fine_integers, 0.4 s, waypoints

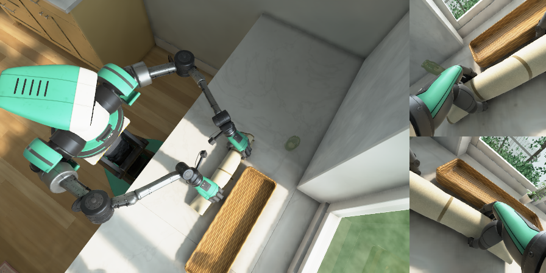R 620 78 935, 5 10 -99, 100 -3 4, 57, tips 15 12 124, 21 82 125, 4 84 125, -12 83 121, -28 86 110. L 624 280 937, 6 -10 -99, -100 1 -6, 59, tips 15 -10 124, 21 -84 126, 4 -84 125, -13 -82 121, -27 -80 110. Base. Camera 715 -87 2082, -21 29 -93, 83 55 -2
61983,7787,93540,-22255,-21570,-1562,5661,1522,1155,12426,2085,8231,12546,431,8402,12526,-1243,8265,12135,-2782,8603,10952,62402,28030,93691,21833,-22056,1781,5917,1491,-965,12448,2084,-8388,12565,384,-8376,12534,-1275,-8194,12132,-2704,-8015,10991,0,0,0

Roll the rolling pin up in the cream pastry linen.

61975,7786,94569,-22254,-21567,-1568,3130,1610,3471,12149,2092,6840,12464,432,7399,12445,-1249,7310,12150,-2786,7516,10925,62417,27986,94724,21834,-22063,1782,3339,1578,-2895,12264,2086,-7075,12472,384,-7393,12449,-1287,-7317,12157,-2787,-7482,10888,-2,3,0
